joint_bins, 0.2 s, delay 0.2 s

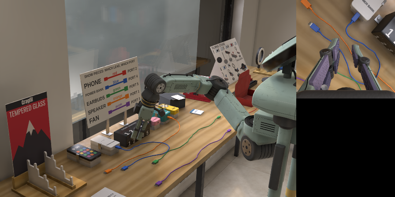R joints 36 110 -70 107 101 -91 34, 694 193 126, 29 11 -95, 65 -75 11, 25. Torso joints 569. Base. Camera -202 1342 830, 55 -76 -35, -80 -59 1

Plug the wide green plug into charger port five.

131 126 132 135 134 123 103 52 128 128 128 128
